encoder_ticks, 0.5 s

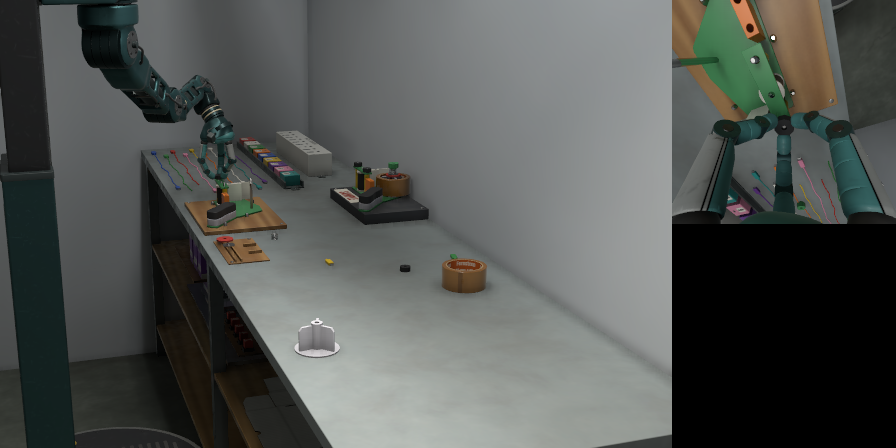R joints -61 52 46 -39 -110 -78, 395 431 899, 0 0 -100, -62 78 0, 19, tips 0 -17 152, 16 9 153, -15 9 152. Torso joints 675. Base. Camera -117 -2298 1526, 29 92 -27, 95 -30 0
1357,2644,2568,1602,792,1164,19,0,-17,152,16,9,153,-15,9,152,675,0,0,2048

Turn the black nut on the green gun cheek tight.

1367,2729,2383,1668,769,1376,4,0,-12,149,8,4,149,-8,5,148,675,0,0,2048
